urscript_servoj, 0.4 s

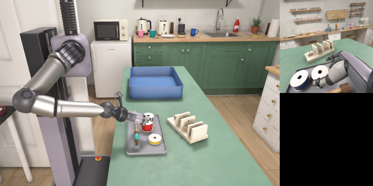R joints 127 119 23 126 29 14 -83, 417 -256 76, 45 69 -57, 84 -54 0, 46, tips 13 -1 105, 12 79 105, 5 37 63, -8 34 55. Torso joints 782. Base. Camera 385 -1049 583, 1 90 -43, 100 -2 -1
servoj([2.2179, 2.0747, 0.4057, 2.1926, 0.5034, 0.2448, -1.4547])
rq_move(109)
set_thumb([0.013, -0.001, 0.105])
set_index([0.012, 0.079, 0.105])
set_middle([0.005, 0.037, 0.063])
set_ring([-0.008, 0.034, 0.055])
set_torso([0.782])
set_base([0.000, 0.000, 0.0000])

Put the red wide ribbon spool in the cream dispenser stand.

servoj([2.3775, 2.1226, 0.2099, 2.1053, 0.4214, 0.2182, -1.4622])
rq_move(110)
set_ring([-0.008, 0.034, 0.056])
set_base([0.000, 0.000, 0.0001])
